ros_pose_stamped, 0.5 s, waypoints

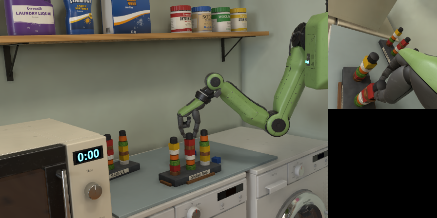R 532 -138 179, 0 0 -100, 100 6 0, 12, tips 14 27 125, 16 63 126, 7 45 69, -10 42 61. Base. Camera 587 1205 508, 3 -99 -17, -100 -2 -5
pose: {position: {x: 0.5316, y: -0.1381, z: 0.1790}, orientation: {x: -0.684, y: -0.729, z: 0.000, w: 0.001}}
gripper: {position: 0.0119}
thumb: {thumb_x: 0.0137, thumb_y: 0.0272, thumb_z: 0.1253}
index: {index_x: 0.0160, index_y: 0.0632, index_z: 0.1256}
middle: {middle_x: 0.0067, middle_y: 0.0450, middle_z: 0.0695}
ring: {ring_x: -0.0103, ring_y: 0.0421, ring_z: 0.0615}
base: {forward: 0.0000, left: 0.0000, turn_left: 0.000}

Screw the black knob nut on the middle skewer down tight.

pose: {position: {x: 0.5314, y: -0.1382, z: 0.1798}, orientation: {x: -0.685, y: -0.729, z: 0.001, w: 0.001}}
gripper: {position: 0.0141}
thumb: {thumb_x: 0.0010, thumb_y: 0.0277, thumb_z: 0.1243}
index: {index_x: 0.0285, index_y: 0.0645, index_z: 0.1256}
middle: {middle_x: 0.0067, middle_y: 0.0450, middle_z: 0.0691}
ring: {ring_x: -0.0103, ring_y: 0.0420, ring_z: 0.0611}
